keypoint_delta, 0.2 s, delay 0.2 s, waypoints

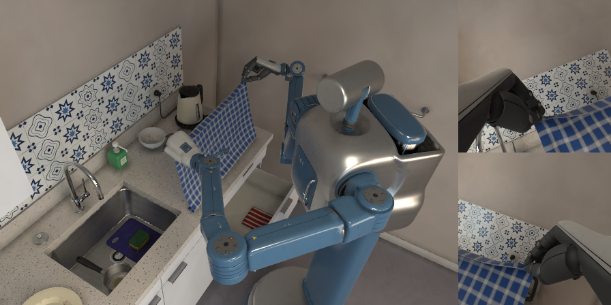R 137 1117 1770, -72 69 -1, -65 -66 38, 0, tips 22 60 176, 34 70 177, 8 69 177, -15 61 80, -31 59 72. L -181 1118 1233, -39 67 63, 61 70 -37, 0, tips 21 -59 176, 34 -68 177, 9 -69 178, -14 -61 79, -31 -59 72. Camera 2432, 3 68 73, 100 -5 0

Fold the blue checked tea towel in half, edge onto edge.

R437572536498499503498498503t507551471i492476488m497475484r500500500l501499501 L438573538499498499499498499t508449472i491525488m496524484r500500500l501501501
